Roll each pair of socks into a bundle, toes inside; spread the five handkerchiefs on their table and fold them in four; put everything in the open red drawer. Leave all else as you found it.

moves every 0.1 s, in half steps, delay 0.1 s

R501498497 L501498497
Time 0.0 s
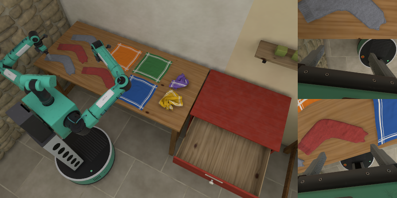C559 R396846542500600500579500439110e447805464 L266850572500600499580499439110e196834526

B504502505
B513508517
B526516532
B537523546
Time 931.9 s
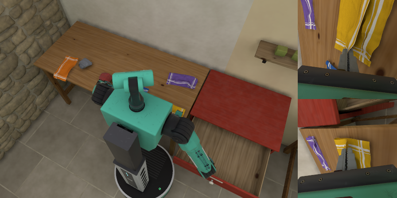C559 R551891447532573561467569435002e580854334 L499893472532572561467569435002e400843482

R494518488e479502477 L494518488504500498500
hold
hold
hold
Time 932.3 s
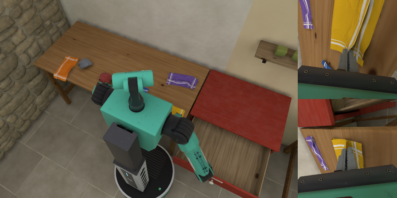C559 R550894445533571563468571437002e576855328 L498896470533571563468571437002e399844479

R499498498
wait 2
R500502500 L496500497
L495502496
R500502500 L495504494
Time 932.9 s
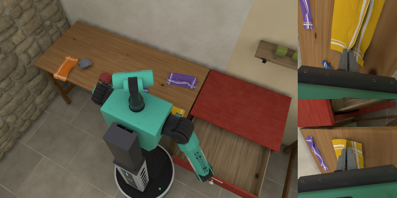C559 R550894445533571563468571437002e576855328 L498896470533571563468571437002e399844479

R500502500500500500508 L495502496500500500510
R502496504 L498496501500500500508
R503492505500500500517 L503492505502500499511
R504490507 L504490507
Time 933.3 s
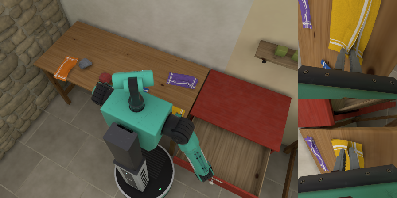C559 R550895446533571563468571437010e576855329 L497897470533571562467570437010e399844479

R504490507500500500511 L504490507500500500518
R503490505 L504490507
R503490505500500500510 L504490507500500500510
R504490507 L503490505
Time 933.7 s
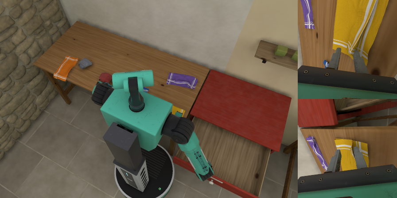C559 R551893447533571563468571437031e576855330 L498895472533571563468571437032e399844480

R503490505 L502490504
R501494502 L501494502
hold
hold
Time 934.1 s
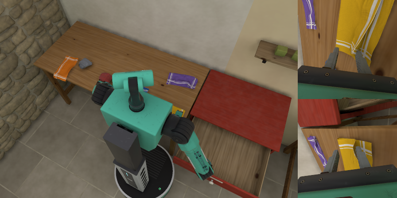C559 R552891449533571563468571437042e577856332 L499894473533571563468571437042e399843481

R499502498488500506500 L499502498488500506500e506492512
R498506496473500514500 L498506496473500514500
R498506496470500515500e510506542 L498506496468500516500
R497506495470500515503 L497504495468500516503
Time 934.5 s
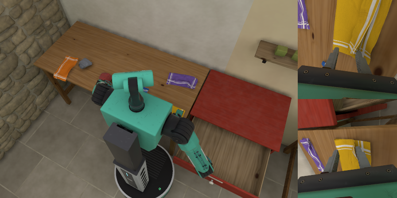C559 R552892449529578556464563431042e577856335 L499894473529578556464563431042e400842483

R496504493468500516500 L496502493470500515500
R496504493468500516500 L495504491470502515500
R496506493470500515500 L496506493470502515500
R496508493470500515500e503506546 L496510493470500515500
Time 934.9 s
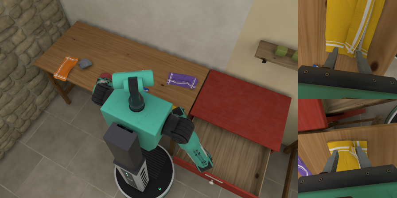C559 R551894447517593533457537417045e578858344 L498896472517593533457537417045e402839486

R496510493470500515500 L498510492470500515500
R496508493470500515500 L496508493470500515500
R496508493470500515500 L496508493470500515500
R495508491473500514500 L495508491473500514500
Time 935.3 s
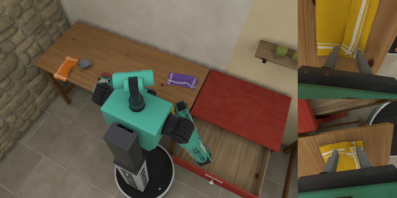C559 R550896446506599510454512412045e578860353 L497898470506599510455512412045e404838488

R493504486484500508500 L493504486484500508500
R490500480 L490500480
R488500477 L487500475
R488500477500500500500 L487500475
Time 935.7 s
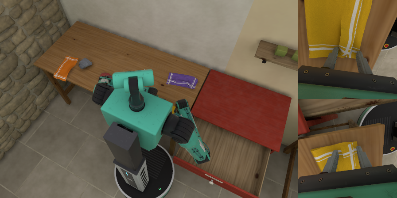C559 R549897443500600500454500411045e576861356 L496899467501600500455500411045e406838488

R488500477 L488500477
R489500479 L489500479
R489500479e504496487 L489500479
R489500479 L489502479
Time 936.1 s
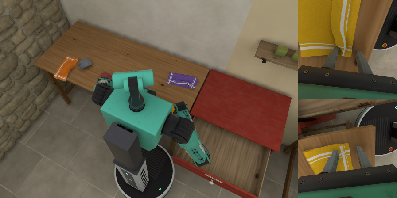C559 R547897439500600500454500411045e575861352 L493899463501600500455500411045e404839487

R492504484 L492506484
R495510491 L495508491
L498506496
hold
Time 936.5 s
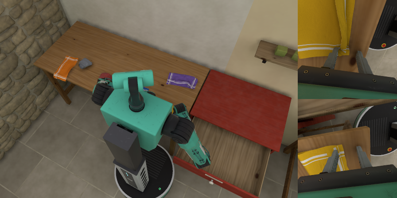C559 R545899436500600500454500411045e576860349 L492901460501600500455500411045e403840485

hold
R499496498 L500498500
R499478498 L497480499
R499460498 L497462499
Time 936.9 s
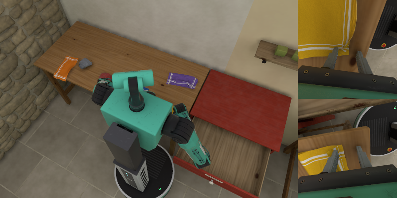C559 R545898436500600500454500411045e576860349 L492900460501600500455500411045e403840485

R499452498 L499454498e507484519
R499456498 L499456498e509486518
R500472500 L499472498e505492509
Le503498501
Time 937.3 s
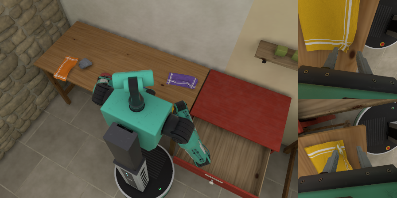C559 R545889436500600500454500411045e576860352 L492891460501600500455500411045e404838488

L499498498
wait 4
L502498499
hold
hold
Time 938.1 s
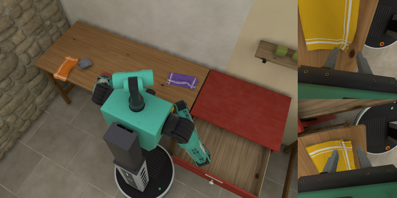C559 R545888436500600500454500411045e576860352 L492891460501600500455500411045e404837489

L499500498
hold
R496496502500492500503 L488494504500500500503
R491494509500480500500 L472484512
R488492515500472500505 L461478520500500500507
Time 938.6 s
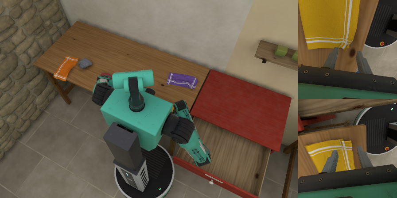C559 R545888436500600500456500410047e576860353 L491891460501600500455500411045e403837489

R486490516500468500500 L457478522
R486490516500468500504 L459478521500502500504
R488492515500468500500e519492533 L461480520
R488496515500468500504e519490533 L463482519500500500504
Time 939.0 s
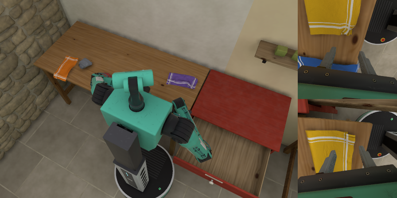C559 R542886440500600500481500402056e579859359 L482885466501600500454500411056e393831490

R488498515500468500500 L464482518
R484496517501468502503 L466484517503500501500
R484498517501466502500 L469486518506500499500
R486500516500464500503 L469486518507500496500
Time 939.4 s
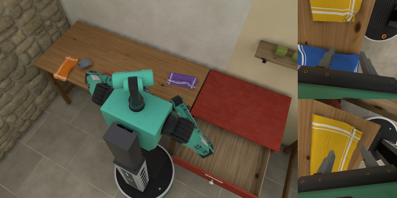C559 R539886444500600500506500400063e582858366 L474882470501600501454501411060e384825491

R486500516500462500500 L469488518507500496500
R484502517500462500503 L471488517507500496500
R484504517500464500500 L471488517509500495500
R486502516501464502503 L472488516509500495500
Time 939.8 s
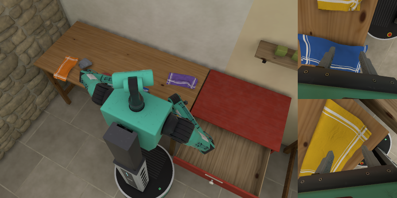C559 R535887449501600500534499406069e584856373 L467879475504600506455508411060e376819489

R486504516501462502500 L472488516507500496500
R484506517500462500503e513488534 L474488515507500496500
R482506518500464500500 L474490515507500496500
R484508517501464502503 L476490515507500496500
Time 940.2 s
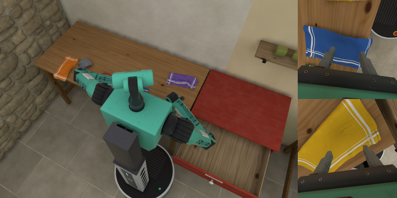C559 R532888453501600500559500420075e586854379 L461877479507599512455514412060e368813487

R484508517501464502500 L475490513507500496500
R484510517500464500503 L477490512509500495500
R482510518500462500500 L478492514510500497500
R482512518501462502503 L480494513508500498500
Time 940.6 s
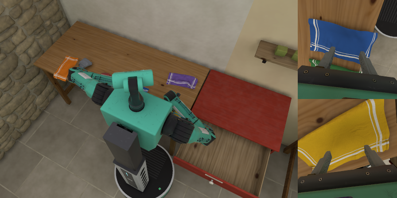C559 R529890457500600500577500436081e587852386 L456876482510598517455520413060e360807485

R482514518501464502500 L481494512507500496500
R487510514500472500500 L487496509507500496500
L495496503
hold
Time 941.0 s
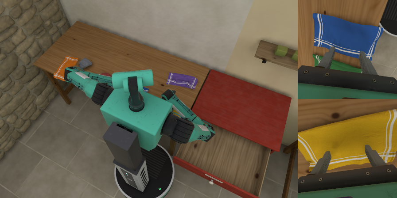C559 R525893461500600500591500459084e586850392 L452875485512597523456526414060e356803482

L501498497
R501500497
hold
hold
R501500497
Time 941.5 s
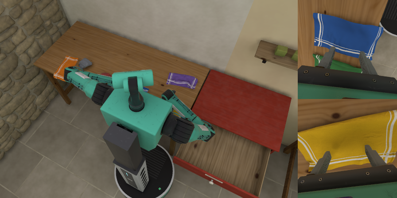C559 R525893461500600500591500459084e586850392 L452875485512597523456526414060e355802482

hold
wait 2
R501510497
R501522497
R500526496
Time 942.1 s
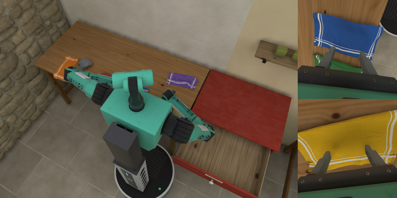C559 R525894461500600500591500459084e586850392 L452875485512597523456526414060e355802482

R501524497
R501514497
R501504497
hold
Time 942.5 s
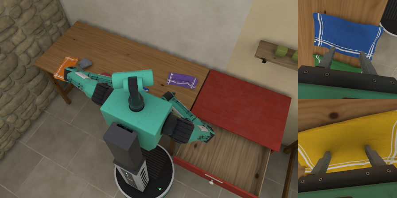C559 R525899461500600500591500459084e586851390 L452875485512597523456526414060e355802482

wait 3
R501500497
R502502499
R503502501500512500500
R504500503500526500500e492506497
R504500507500534500500
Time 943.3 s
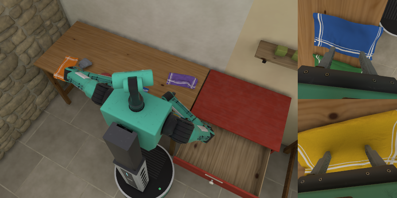C559 R525899461500600500590500456084e585851390 L452875485512597523456526414060e355802482

R505502511502534499500
R506500512502534499500
R507500514500534500500
R508502516500534500500
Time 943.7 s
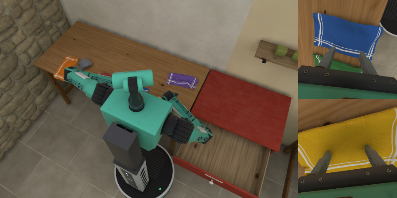C559 R526899463500600501576500435084e582853389 L452875485512597523456526414060e355802482

R510500515500534500500
R509500513500534500500
R507502514502532499500e487504505
R505502511501532497500
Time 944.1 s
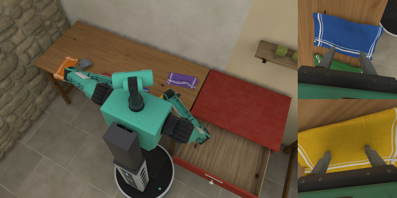C559 R527899466500600500560500420084e578856389 L452875485512597523456526414060e355802482

R505500506499534498500
R505500502500534500500
R507502501500534500500
R510502497500534500500
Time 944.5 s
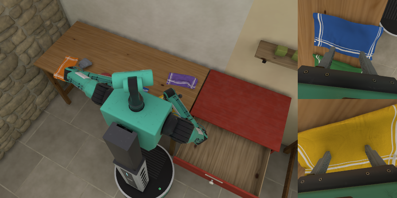C559 R529899469500600500535500406084e575857389 L452875485512597523456526414060e355802482

R511500495500534500500
R512500494499534498500
R514500493499534498500
R518500491500534500500e495506487
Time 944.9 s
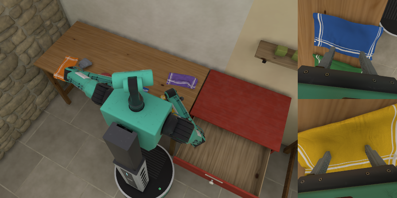C559 R531899469500600500510500401084e571859386 L452875485512597523456526414060e355802482

R518502491500534500500
R518500491499534498500
R518500491499534498500
R515502490500532500500
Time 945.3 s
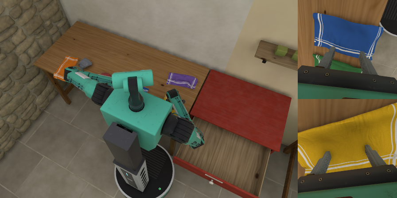C559 R534899467500600500484500401084e569861382 L452875485512597523456526414060e355802482

R515500490500532500500
R510500484500522500500
R506500477500512500500
R501500468499508498500
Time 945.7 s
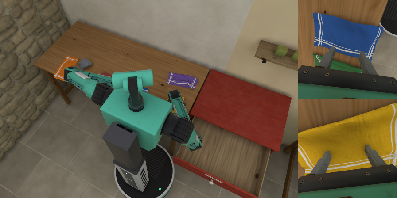C559 R537899465500600500463500407084e567863378 L452875485512597523456526414060e355802482

R498500461499506498500
R494500458500506500500e506502468
R495500460500506500500
R495500469500506500500
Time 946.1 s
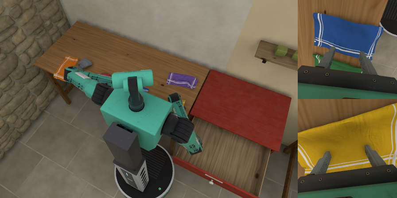C559 R537899459501600500459500409084e567864372 L452875485512597523456526414060e355802482

R495500478498506501500
R498500487
R499500494500502500500
hold
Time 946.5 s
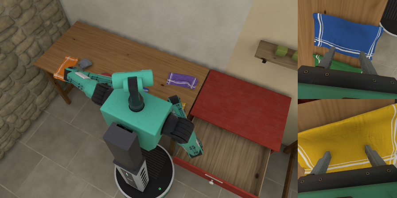C559 R536899453501600500455500411084e567864368 L452875485512597523456526414060e355802482

hold
hold
R501482497
R501464497
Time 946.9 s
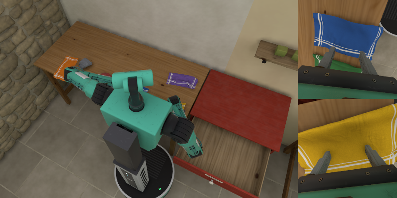C559 R536899453501600500454500411084e566864367 L452875485512597523456526414060e355802482

R500458500
R500462500
R502468499
R502474499500496500500
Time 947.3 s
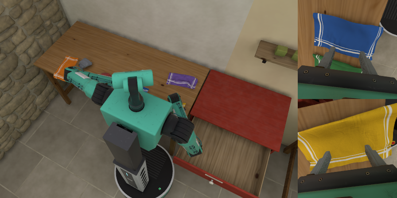C559 R535891453501600500454500411084e566864369 L452875485512597523456526414060e355802482

R505482504500484500500
R506486512500472500500e529488526
R508488525500466500500e534484536
R513490538500464500500
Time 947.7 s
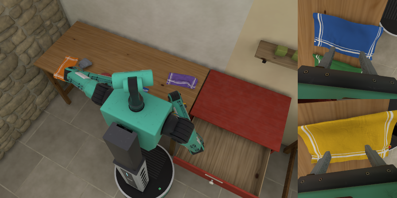C559 R536887456501600500468500405084e569863373 L452875485512597523456526414060e355802482

R517490550501464502500
R518490558501464502500
R519492564500464500500
R522492570500464500500
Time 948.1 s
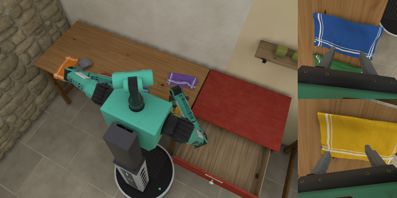C559 R539885466500600500491500400084e575858384 L452875485512597523456526414060e355802482

R524494573501464502500
R524494573501466502500
R523494571502466499500e517462563
R521494568502464499500 L501498497
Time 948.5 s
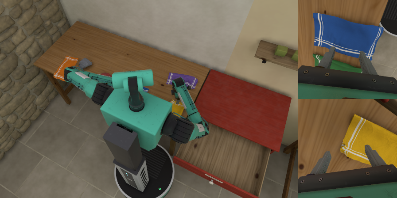C559 R545884484500600500522500402084e578852398 L452875485512597523456526414060e355802482

R521496563501464502500
R518498558501466502500
R517498552502468499500
R517498547502472499500
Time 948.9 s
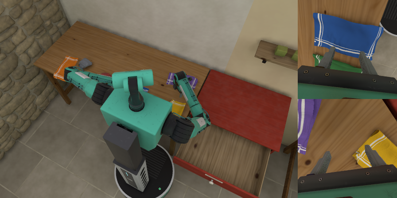C559 R549884498500600500547500412084e581844410 L452875485512597523456526414060e355802482

R517500545500474500500
R515502546501474502500
R515504546503474501500
R516504544502474499500
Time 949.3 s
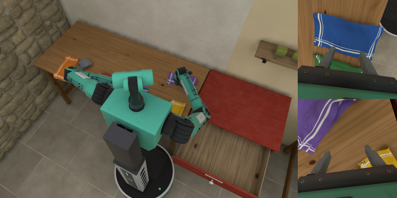C559 R552884509500600500564500423084e580838419 L452875485512597523456526414060e355802482

R515504542500474500500
R515506542500474500500
R514508540502474499500
R514508540503476501500
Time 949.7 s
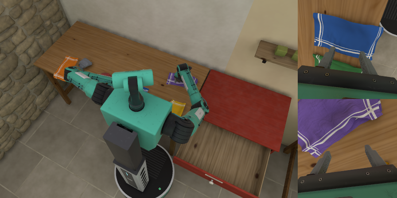C559 R555886519500600500578500438084e578832427 L452875485512597523456526414060e355802482

R514510540501476502500
R513512538500474500500
R512510537502474499500
R512512537502474499500
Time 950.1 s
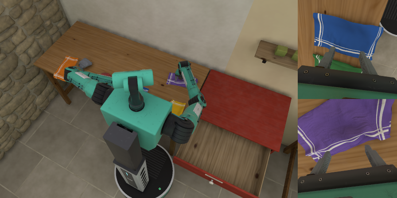C559 R558889528500600500589500454084e573826435 L452875485512597523456526414060e355802482

R514514536500474500500
R512512532500476500500
R507506519502484499500
hold
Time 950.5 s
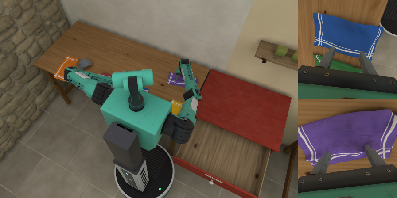C559 R560892535500600499595500470084e564818444 L452875485512597523456526414060e355802482

hold
hold
R500498496
hold
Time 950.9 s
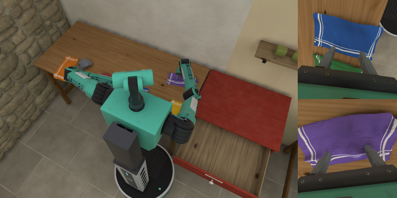C559 R561892536500600500596500473084e564817445 L452875485512597523456526414060e355802482

R500496496
hold
hold
hold
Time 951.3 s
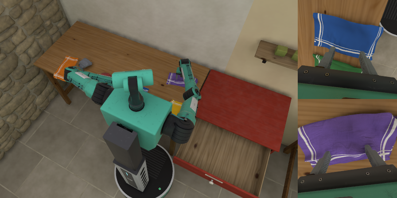C559 R561892536500600500596500473084e564818444 L452875485512597523456526414060e355802482

R500506496
R500514496
R500518496
R500518496
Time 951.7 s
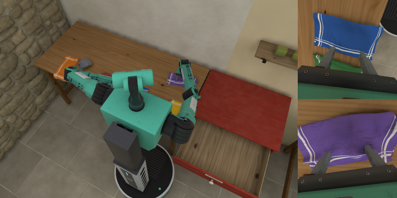C559 R561895536500600500596500473084e563818445 L452875485512597523456526414060e355802482

R500518496
R500516496
R500510496
hold
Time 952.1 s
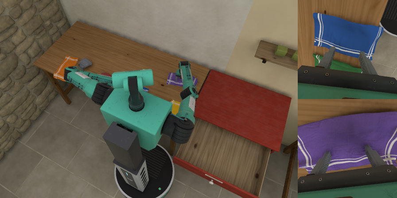C559 R560899536500600500596500473084e559817446 L452875485512597523456526414060e355802482

R502500495
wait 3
R499500494500502500500
R495500489500512500500
R489500483500522500500
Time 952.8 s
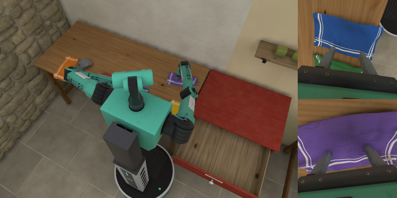C559 R560899536500600500596500472084e559817446 L452875485512597523456526414060e355802482

R484500477500524500500
R479500477500526500500
R477500482500530500500e506512490
R478500489500534500500
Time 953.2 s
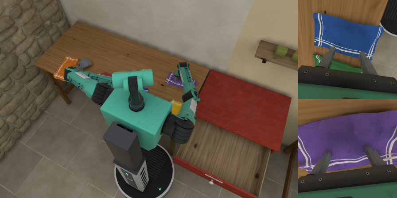C559 R558899534500600500591500458084e563822442 L452875485512597523456526414060e355802482

R479500495500538500500
R478500496500538500500
R479500498500536500500
R477500498500536500500
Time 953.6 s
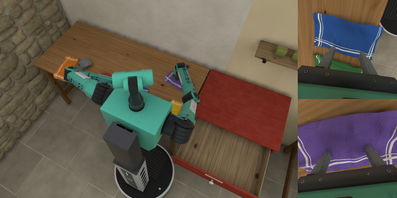C559 R553899532500600501575500434084e562824441 L452875485512597523456526414060e355802482

R475500499500538500500
R475500499500538500500
R477500498500536500500
R477500498500536500500
